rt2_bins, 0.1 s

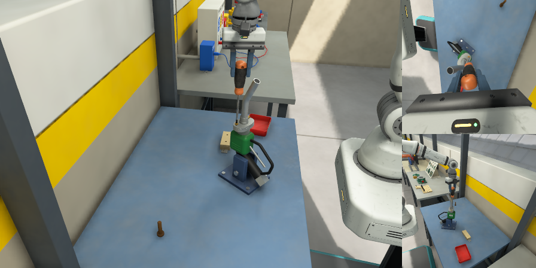R 494 -32 399, 1 0 -100, 97 24 1, 33. Base. Camera 383 816 744, 22 -81 -55, -97 -26 0

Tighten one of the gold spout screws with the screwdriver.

0 128 128 128 129 128 99 201 128 128 128
